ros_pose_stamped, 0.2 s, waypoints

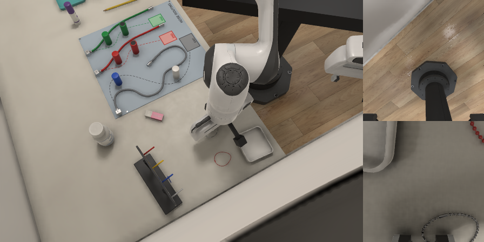R 730 -250 17, 0 0 -100, 74 -67 0, 20. L 564 100 131, 0 0 -100, 0 -100 0, 80. Camera 1011 -285 743, -34 -10 -93, -22 98 -3
right_pose: {position: {x: 0.7302, y: -0.2497, z: 0.0167}, orientation: {x: 0.915, y: 0.404, z: 0.000, w: 0.001}}
right_gripper: {position: 0.0202}
left_pose: {position: {x: 0.5636, y: 0.1001, z: 0.1314}, orientation: {x: -1.000, y: 0.000, z: 0.000, w: 0.000}}
left_gripper: {position: 0.0800}

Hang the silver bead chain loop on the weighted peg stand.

right_pose: {position: {x: 0.7302, y: -0.2497, z: 0.0107}, orientation: {x: 0.915, y: 0.404, z: 0.001, w: 0.001}}
left_pose: {position: {x: 0.5637, y: 0.1001, z: 0.1314}, orientation: {x: -1.000, y: 0.000, z: 0.000, w: 0.000}}
